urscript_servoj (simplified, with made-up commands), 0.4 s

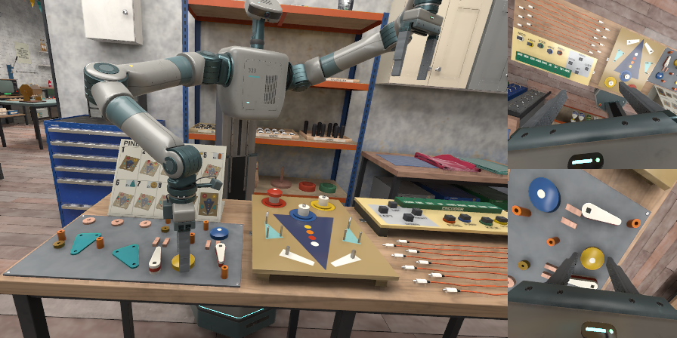R joints 70 60 -98 90 -101 65 -47, 568 -461 23, -1 0 -100, 98 -18 0, 71. L joints 120 35 -98 83 -66 103 -131, 632 229 533, 0 0 -100, 0 -100 0, 128. Torso joints 833. Base. Camera 1130 -598 452, -82 48 -30, 48 87 7
right: servoj([1.2184, 1.0531, -1.7140, 1.5685, -1.7610, 1.1267, -0.8225])
right: rq_move(114)
left: servoj([2.1028, 0.6084, -1.7019, 1.4520, -1.1584, 1.7947, -2.2798])
left: rq_move(0)
set_torso([0.833])
set_base([0.000, 0.000, 0.0000])

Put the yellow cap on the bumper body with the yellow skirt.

right: servoj([1.2006, 1.0484, -1.7151, 1.5585, -1.7710, 1.1022, -0.8219])
set_base([0.000, 0.000, 0.0002])
